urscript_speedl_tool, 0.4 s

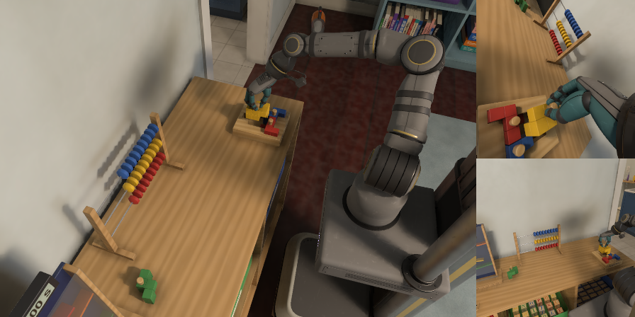R 61 780 804, -1 100 3, -96 0 -29, 5, tips 13 29 104, 21 46 105, 6 48 105. Base. Camera 897, 0 79 61, 100 0 0

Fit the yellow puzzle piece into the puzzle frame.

speedl(in_tool([0.001, 0.000, 0.024, 0.00, 0.00, 0.00]), a=5)
rq_move(255)
set_thumb([0.000, 0.000, 0.000])
set_index([0.000, 0.000, 0.000])
set_middle([0.000, 0.000, 0.000])
set_base([0.000, 0.000, 0.000])
